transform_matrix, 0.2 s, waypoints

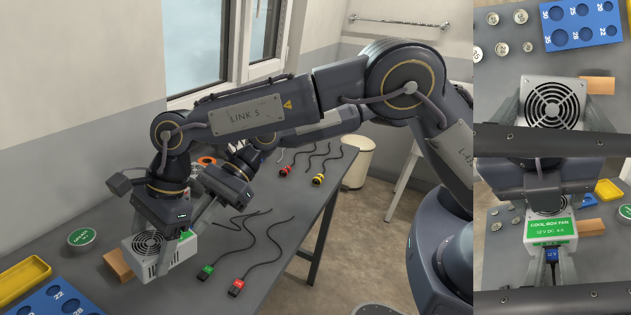R 557 411 108, 18 80 -57, 97 -22 -1, 17. L 579 507 100, 7 31 -95, 97 -23 0, 75. Camera 265 759 508, 45 -75 -48, -84 -54 6
right matrix: 0.138 0.975 0.176 0.557 0.555 -0.223 0.801 0.411 0.820 -0.013 -0.572 0.108; gripper: 0.017
left matrix: 0.219 0.973 0.068 0.579 0.923 -0.229 0.310 0.507 0.318 -0.005 -0.948 0.100; gripper: 0.075

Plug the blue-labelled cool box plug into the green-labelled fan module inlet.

right matrix: 0.134 0.977 0.168 0.556 0.557 -0.215 0.802 0.412 0.819 -0.014 -0.573 0.109; gripper: 0.032
left matrix: 0.212 0.975 0.070 0.580 0.922 -0.224 0.317 0.507 0.325 -0.002 -0.946 0.101; gripper: 0.058
